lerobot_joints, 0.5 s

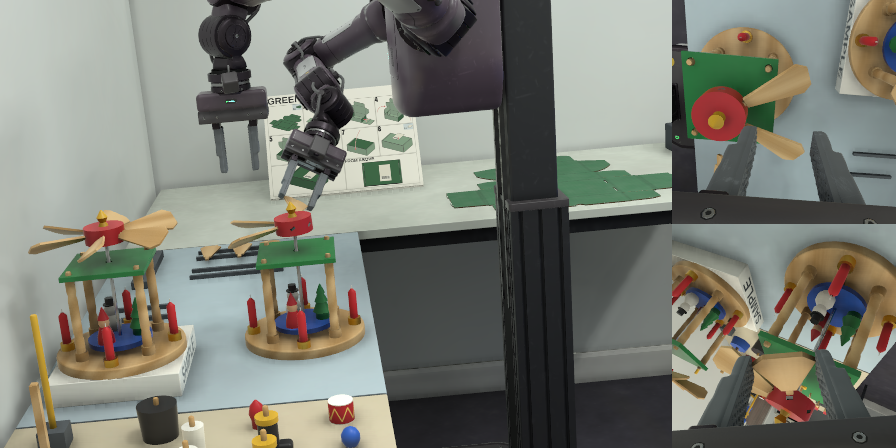R joints 63 38 -97 132 -25 -46 42, 336 89 214, 39 64 -66, -87 1 -50, 46. L joints 135 56 -128 118 -80 21 56, 421 268 322, 0 0 -100, 100 -1 0, 40. Torso joints 783. Base. Camera 289 1902 649, -1 -96 -26, -100 3 -9
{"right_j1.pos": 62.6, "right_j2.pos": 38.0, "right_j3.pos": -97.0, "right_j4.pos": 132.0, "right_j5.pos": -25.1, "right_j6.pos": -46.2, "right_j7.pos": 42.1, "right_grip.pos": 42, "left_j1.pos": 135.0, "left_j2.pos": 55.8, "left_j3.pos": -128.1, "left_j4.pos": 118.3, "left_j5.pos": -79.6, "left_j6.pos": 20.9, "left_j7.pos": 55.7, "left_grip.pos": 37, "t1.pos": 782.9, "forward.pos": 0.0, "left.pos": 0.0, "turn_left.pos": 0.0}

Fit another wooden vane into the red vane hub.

{"right_j1.pos": 62.1, "right_j2.pos": 33.2, "right_j3.pos": -93.9, "right_j4.pos": 129.3, "right_j5.pos": -32.1, "right_j6.pos": -46.6, "right_j7.pos": 50.0, "right_grip.pos": 32, "left_j1.pos": 135.0, "left_j2.pos": 55.8, "left_j3.pos": -128.1, "left_j4.pos": 118.3, "left_j5.pos": -79.6, "left_j6.pos": 20.9, "left_j7.pos": 55.7, "left_grip.pos": 37, "t1.pos": 782.9, "forward.pos": 0.0, "left.pos": 0.1, "turn_left.pos": 0.0}
